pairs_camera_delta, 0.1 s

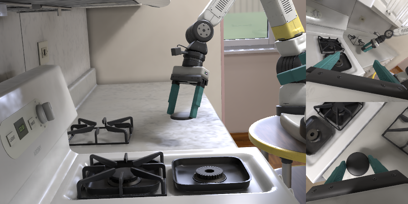R 90 32 1305, -23 96 -16, -79 -9 61, 73. L 308 -74 908, -65 24 72, 61 -41 68, 110. Camera 1307, -5 -98 -20

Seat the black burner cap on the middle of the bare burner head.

R: position x=+10 y=+10 z=-51 rotation rx=-0.2 ry=+0.0 rz=+0.2 grip=-10 | L: position x=+3 y=+1 z=-6 rotation rx=+0.0 ry=-0.1 rz=+0.1
